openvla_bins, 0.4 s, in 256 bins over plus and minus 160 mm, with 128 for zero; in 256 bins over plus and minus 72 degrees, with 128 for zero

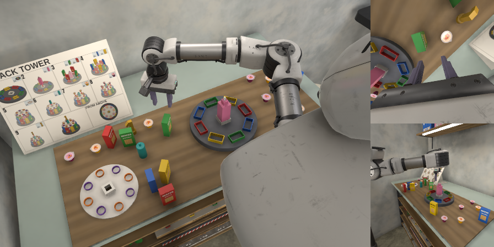R -81 -75 1014, 5 62 79, -97 -15 17, 44. Base. Camera 862, -6 -62 -78

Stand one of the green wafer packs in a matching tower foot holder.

138 157 109 128 128 127 102 128 128 128
